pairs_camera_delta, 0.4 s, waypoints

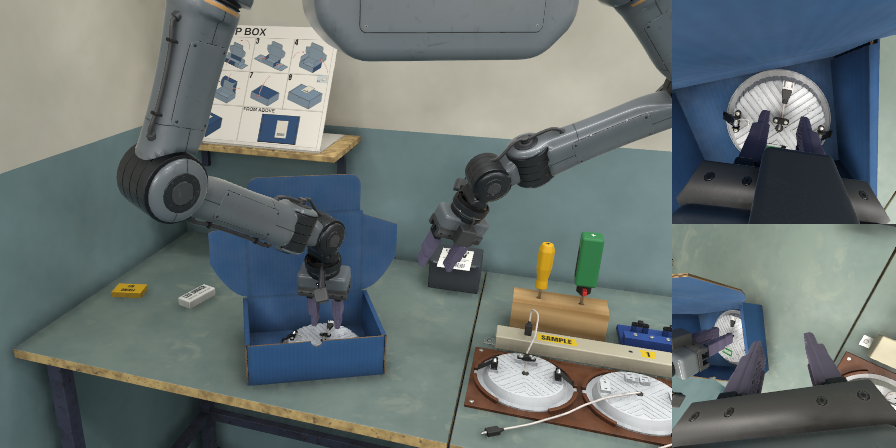R 199 72 1221, -36 75 55, 92 19 34, 50. L -19 190 1236, 4 84 55, 98 8 -20, 36. Base. Camera 687, 1 -93 -36

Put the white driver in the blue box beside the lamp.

R: position x=+0 y=+0 z=+0 | L: position x=-2 y=-61 z=-41 rotation rx=-0.1 ry=+0.0 rz=+0.0 | base forward=+0 left=+0 turn_left=+0.0
